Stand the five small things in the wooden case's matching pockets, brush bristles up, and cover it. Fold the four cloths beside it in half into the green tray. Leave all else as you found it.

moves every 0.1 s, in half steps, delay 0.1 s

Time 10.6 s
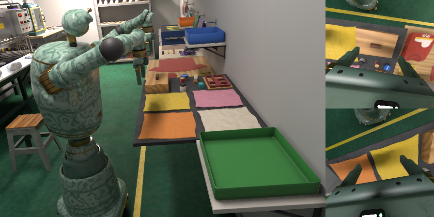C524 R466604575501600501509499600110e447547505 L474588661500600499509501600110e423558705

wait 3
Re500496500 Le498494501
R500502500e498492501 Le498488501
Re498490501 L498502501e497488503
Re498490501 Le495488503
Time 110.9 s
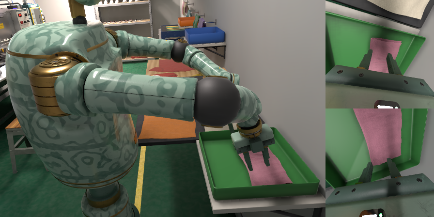C524 R568626416521598500598479502047e521544361 L568626464521598501598479501047e516555519

R513474501499500529503 L512474499499500529503
R509480502499500521500 L510480499499500521500
R504488501499500513500 L506488498499500513500
R502494501500500506500 L500492500
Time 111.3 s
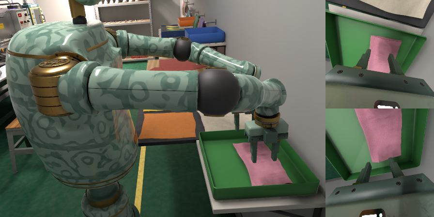C524 R571621416502600500600498502050e522543368 L570622464501600500600499501050e518553512

R500496500
hold
L500500500
hold
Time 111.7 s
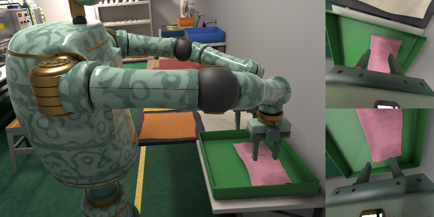C524 R571621417500600500600500502050e523543368 L570621464500600500600500501050e518553512

hold
B500504500
B500512500
B500521500
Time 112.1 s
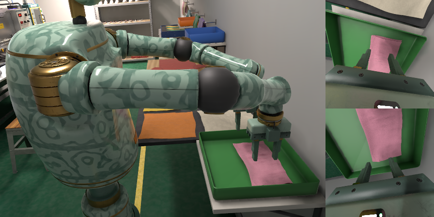C524 R571621417500600500600500502050e522543370 L570621465500600500600500501050e518553514

B500529499
B501536499
B501543499
B500548499
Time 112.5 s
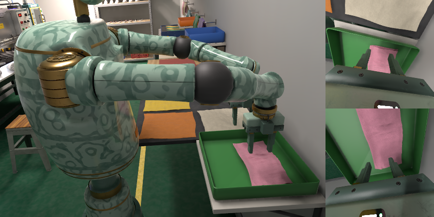C524 R571621431500600500600500501050e522543386 L570621479500600500600500501050e518553529

B500552499
B501555499
B501557499
B500557499
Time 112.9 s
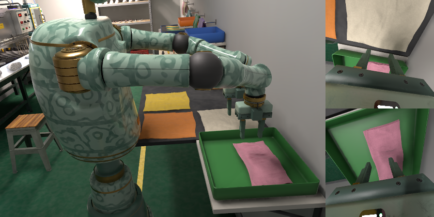C524 R571621455500600500600500501050e522543410 L570621502500600500600500501050e518553553

B500556499
B501554499
B501550499
B500546499
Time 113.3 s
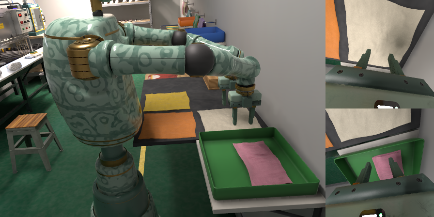C524 R570620479500600500600500501050e521543434 L570621527501600500600499500050e518553577

R499500498 B500540499
B500534499
B500526500
B500518500
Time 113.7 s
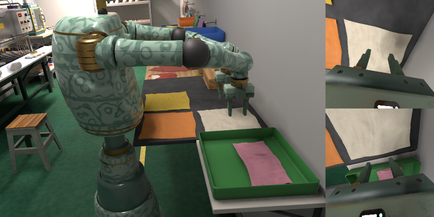C524 R570621496500600500600500501050e521543449 L570621543500600500600500500050e518553592

B501509500
hold
hold
hold
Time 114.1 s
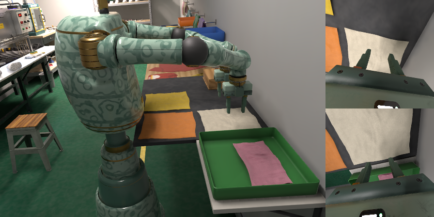C524 R571621499500600500600500501050e521543451 L570621546500600500600500500050e518553595

hold
hold
hold
hold
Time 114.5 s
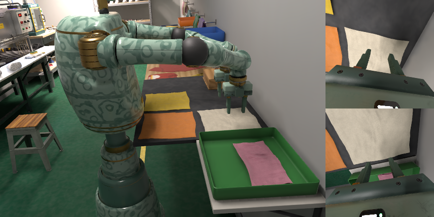C524 R570621499500600500600500501050e521543451 L570621546500600500600500500050e518553594

R498510501 L498510501
R496522501 L496522501
R496540501 L494540502
R496552501 L492552502500498500500
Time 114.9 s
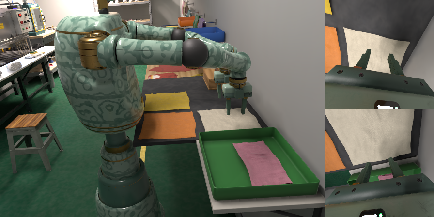C524 R570624499500600500600500501050e521546452 L570625546500600500600500500050e518556594

R495556503500498500500 L492558502
R497556503 L492556502
R496548501 L492546500
R496538501 L494536500500498500500
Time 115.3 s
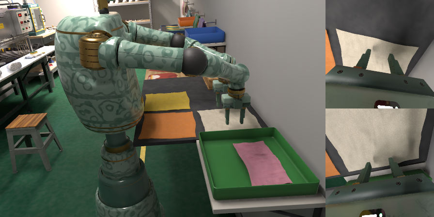C524 R570637499499600500600501501050e520554455 L568637547500600500600500501050e516563592

R498526501 L498526501
R498516501 L498518501
R498510501 L498510501
R500506500 L498506501
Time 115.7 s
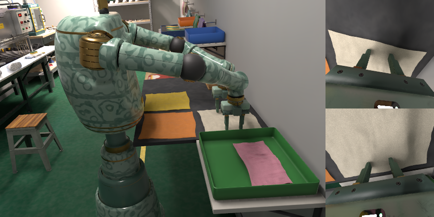C524 R569642500500600500600500501050e520557457 L568643547500600500600500502050e515566591

hold
L499502498
hold
hold
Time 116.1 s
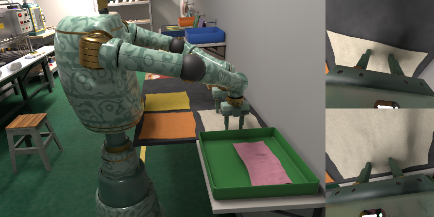C524 R569643500500600500600500501050e520557457 L568643547500600500600500502050e515566591

R500502500500500500490 L500502500500500500490
R500502500500500500490 L500502500500500500490
hold
hold
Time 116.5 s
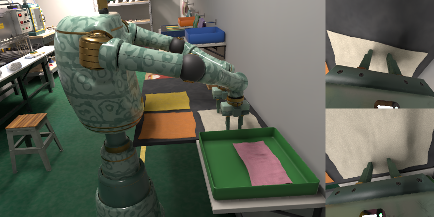C524 R569643500500600500600500501040e520557457 L568643547500600500600500502041e515566591

R498502501500498500494 L500502500500500500494
hold
hold
hold
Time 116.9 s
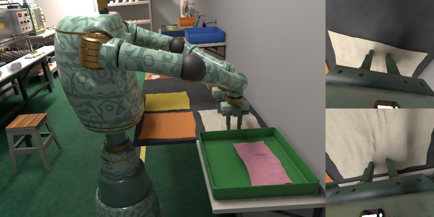C524 R569643500501600500600499502035e520557456 L568643547500600500600500502035e515566590

R500502500501500502492 L500502500500500500492
hold
hold
hold
R498502499500500500493 L500502500500500500492
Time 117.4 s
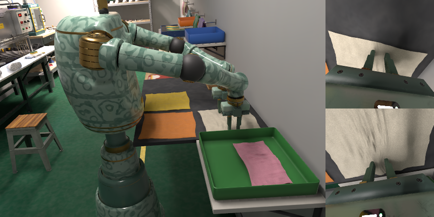C524 R569643500500600500600500502027e520557457 L568643547500600501600500502028e515566590

hold
hold
hold
R498502501500500500493 L500502500498500501493
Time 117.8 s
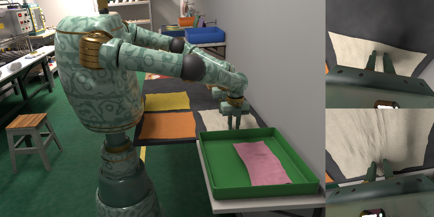C524 R569643500500600500600500502020e520557456 L568643547500600501600500502020e515566590

hold
hold
hold
R499502498501500502493 L498502501500500500493
R499502498501500502493 L498502501500500500493
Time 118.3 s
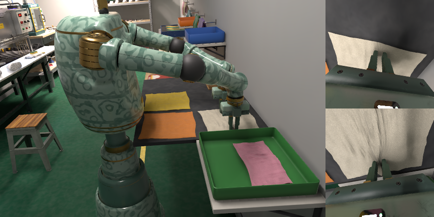C524 R569643500500600500600500502005e520557456 L568643547500600500600500502004e515566591

R500502500500502500495 L500502500500500500495
hold
hold
hold
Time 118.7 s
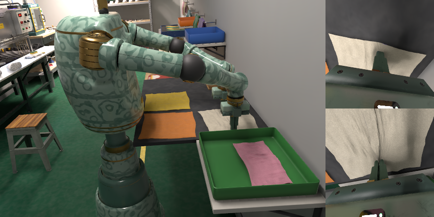C524 R569643500500600500600500501002e520557457 L568643547500600500600500502000e515566591

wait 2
L500492500
L500484500500500500540
L499486498500500500540
L497494497500500500540
L497498497500500500540
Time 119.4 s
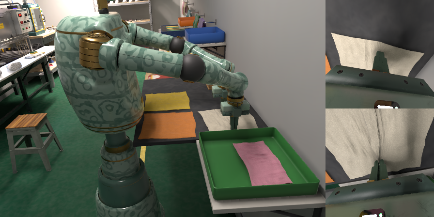C524 R569643500500600500600500501002e520557457 L568641547500600500600500502000e516565591

L500502500500500500540
L500506500500500500540
L500512500500500500526
L500514500
